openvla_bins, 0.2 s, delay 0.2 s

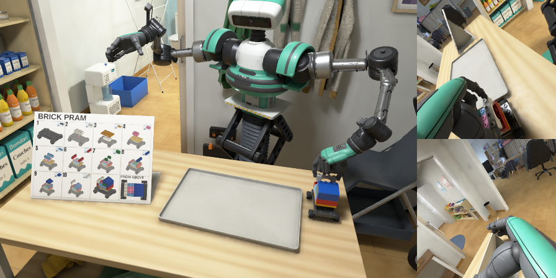R -304 -312 1163, 6 75 -65, -100 4 -4, 96, tips 15 -12 123, 21 106 124, 4 106 125, -13 107 122, -28 104 102. L 397 122 1073, -3 87 48, 98 12 -16, 38, tips 15 -11 124, 16 -83 125, 6 -45 63, -10 -43 56, -22 -42 51. Camera 732, 2 -87 -48

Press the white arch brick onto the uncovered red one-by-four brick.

128 128 128 128 128 128 255 128 128 128 128 128 128 128 128 128 128 128 128 128 128 128 128 128 128 128 128 128 62 128 128 128 128 128 128 128 128 128 128 128 128 128 128 128
